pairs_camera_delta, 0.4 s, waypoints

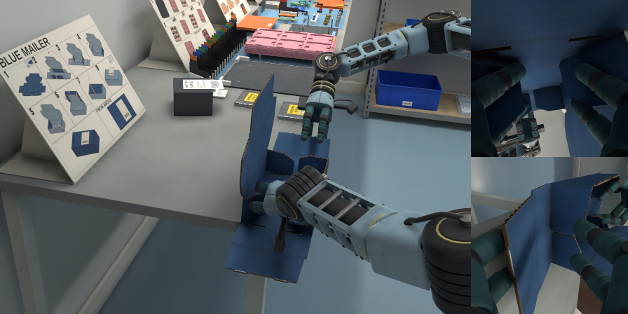R 181 -33 1214, -24 86 -44, -12 -48 -87, 41, tips 19 -29 131, 19 28 131, -19 28 131, -19 -29 131. L 84 96 1010, -10 18 98, -96 -28 -5, 42, tips 19 30 131, 19 -29 131, -19 -29 131, -19 29 131. Base. Camera 592, 4 -88 -47

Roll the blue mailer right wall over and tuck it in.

R: position x=-39 y=+8 z=-55 rotation rx=+27.6 ry=+4.7 rz=-6.4 grip=-18 thumb thumb_x=+0 thumb_y=+8 thumb_z=-1 index index_x=+0 index_y=-11 index_z=-2 middle middle_x=+0 middle_y=-11 middle_z=-2 ring ring_x=+0 ring_y=+10 ring_z=-2 | L: position x=-2 y=+7 z=+3 rotation rx=-0.4 ry=+0.1 rz=-0.3 grip=+21 thumb thumb_x=+0 thumb_y=+5 thumb_z=+1 index index_x=+0 index_y=-16 index_z=+0 middle middle_x=+0 middle_y=+4 middle_z=-1 ring ring_x=+0 ring_y=-1 ring_z=+0 | base forward=+0 left=+0 turn_left=+0.0
